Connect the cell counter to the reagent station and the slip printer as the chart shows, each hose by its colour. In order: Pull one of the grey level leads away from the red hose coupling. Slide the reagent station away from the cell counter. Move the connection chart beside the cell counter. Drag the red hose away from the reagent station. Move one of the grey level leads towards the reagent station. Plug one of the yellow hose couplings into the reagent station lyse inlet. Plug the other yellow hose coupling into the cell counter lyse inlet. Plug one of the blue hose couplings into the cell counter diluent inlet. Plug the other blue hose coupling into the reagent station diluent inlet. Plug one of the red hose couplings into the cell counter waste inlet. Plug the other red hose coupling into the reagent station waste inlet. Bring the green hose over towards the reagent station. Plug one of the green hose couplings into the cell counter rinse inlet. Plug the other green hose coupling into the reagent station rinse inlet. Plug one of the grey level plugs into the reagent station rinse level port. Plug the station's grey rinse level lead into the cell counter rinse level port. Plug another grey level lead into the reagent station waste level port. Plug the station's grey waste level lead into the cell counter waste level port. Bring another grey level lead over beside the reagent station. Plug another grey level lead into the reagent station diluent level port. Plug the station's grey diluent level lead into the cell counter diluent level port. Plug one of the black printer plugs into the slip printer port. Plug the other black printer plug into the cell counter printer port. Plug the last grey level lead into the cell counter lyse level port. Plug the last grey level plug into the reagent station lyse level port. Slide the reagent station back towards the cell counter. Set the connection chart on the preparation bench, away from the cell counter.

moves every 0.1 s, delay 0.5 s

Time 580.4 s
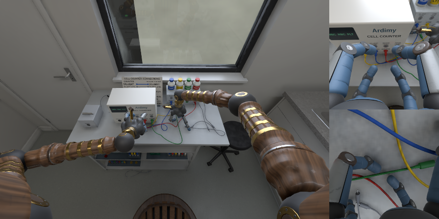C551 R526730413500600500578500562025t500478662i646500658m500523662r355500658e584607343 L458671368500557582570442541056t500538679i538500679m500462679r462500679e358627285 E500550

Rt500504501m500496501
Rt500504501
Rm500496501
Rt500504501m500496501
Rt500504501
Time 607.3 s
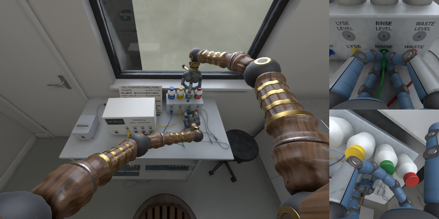C551 R549672444503600502597498476000t500493655i624500674m500507655r379500675e588572351 L550720420496537593570434529009t500515678i516499679m500487679r488500680e469646315 E500550

Lt500487493i478501487m500520487r523500486
L498499506t500477485i464501474m500534474r537500472
L498499510t500468476i452501459m500546459r548500456
L497499514r548501456
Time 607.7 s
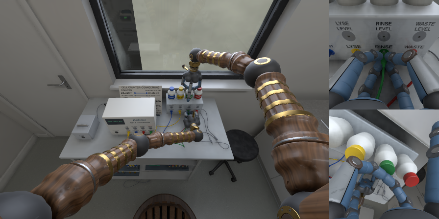C551 R549672444503600502597498476000t500493655i629500671m500507655r384500677e588572351 L550719420496537593570434529009t500515678i516499679m500487679r488500680e469646315 E500550

L496499516
L496499518
L496500515
hold
hold
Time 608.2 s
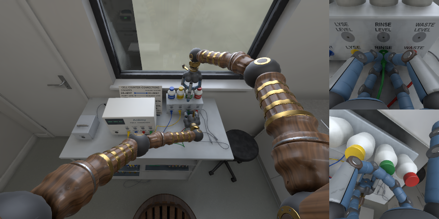C550 R549672444503600503597498476000t500493655i629500671m500507655r384500677e588572351 L551719421497537593570434529006t500513677i515497678m500487678r489499679e470645316 E500550

hold
L496499510
L496500507
L497500504
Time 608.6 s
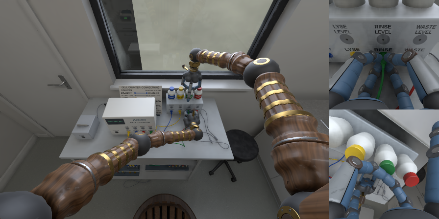C550 R549672444503600503597498476000t500493655i629500671m500507655r384500677e587572351 L551719423497537593570434529006t500512676i514495678m499487678r489498679e471645316 E500550

L497500501
L498500498
L498500496
Rm500486491 L498500495
Rt500507498
hold
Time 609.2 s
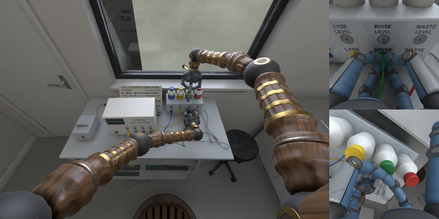C551 R549672444503600502597498476000t500493655i629500671m500507655r384500677e587572351 L550719422496537593570434529006t500513676i514495678m499487678r489498679e470645316 E500550

hold
R501501498t500505498i502500499m500488493r497500499 Lt500474481i459504466m501541465r542501463
R502487497t500498503i505500496m500498500r486500493 Lt500493492i482504485m501517485r518501484
R507469495499497500500t500490506i514500489m500510505r478500487e510483498 L498499496t500516500i512504498m500487498r486501497
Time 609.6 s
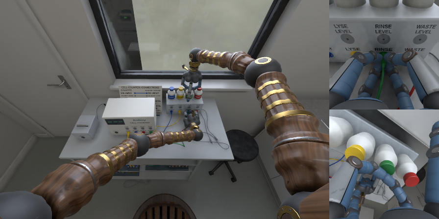C551 R549672443503600502597498476000t500493655i629500671m500507655r384500677e588571350 L550719421496537593570434528006t500513677i514495678m499487678r489499679e469645315 E500550

R514454491500492500500t500487506i513500490m500514506r479500487e518472494 Lt500523502i523504501m500475501r474501500
R528457485500487500500r483500488e529474489 L499496494t500525504i526503503m501470503r470500502
R539469479499484501500i507500494r489500491e536484486 L499495494t500514503i519502503m501480504r472500503
R543484474498483501500i505500496e540492482 L499494487t500507501i507500501m500493501r481500501
